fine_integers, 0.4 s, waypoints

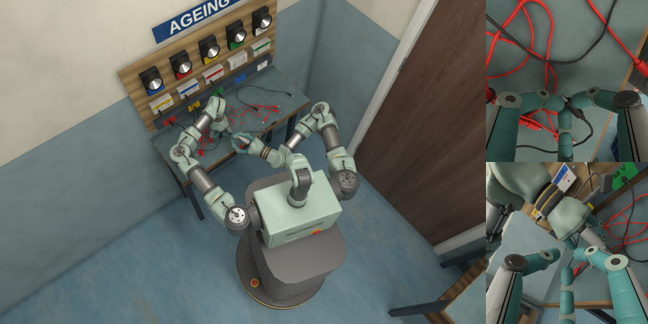R 480 97 934, 75 66 0, 16 -18 -97, 22, tips 0 -19 147, 16 9 146, -16 10 146. L 577 145 845, 0 0 -100, -58 -82 0, 8, tips 0 14 132, 9 -7 130, -8 -8 131. Base. Camera -322 277 2298, 44 -11 -89, -32 -95 -3
48005,9714,93446,-15603,4897,-8538,2162,0,-1869,14654,1643,911,14621,-1622,982,14623,57695,14520,84451,-29905,9500,2,832,0,1423,13156,886,-715,12951,-769,-767,13096,0,0,0

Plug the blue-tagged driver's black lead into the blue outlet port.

45931,15723,93412,-15720,4068,-7783,2165,0,-1830,14632,1657,909,14617,-1628,996,14619,54496,17567,90857,-31352,-1751,-3,0,0,936,12917,644,-389,12740,-409,-258,12717,-9,-7,-2
